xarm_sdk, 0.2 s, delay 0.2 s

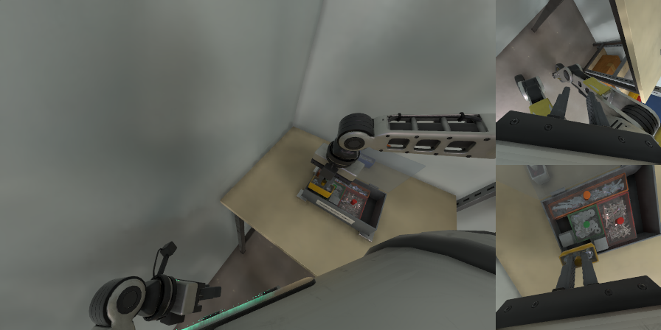R 315 -341 912, 6 -11 -99, -89 -46 0, 14. L 163 60 816, -9 -56 -82, -37 -75 55, 32. Base. Head -18 50. Camera 113 -24 1339, 61 -20 -77, -31 -95 0
right.set_servo_cartesian([314.8, -340.8, 911.6, -179.8, -7.0, -62.7])
right.set_gripper_position(105)
left.set_servo_cartesian([163.1, 59.6, 816.0, 146.2, -8.3, -21.0])
left.set_gripper_position(248)
base.move(0.0, 0.0, 0.0)
head.move(-18.0, 50.3)

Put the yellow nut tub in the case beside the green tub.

right.set_servo_cartesian([315.4, -341.6, 903.7, -180.0, -6.8, -62.4])
right.set_gripper_position(0)
base.move(-0.1, 0.0, 0.0)
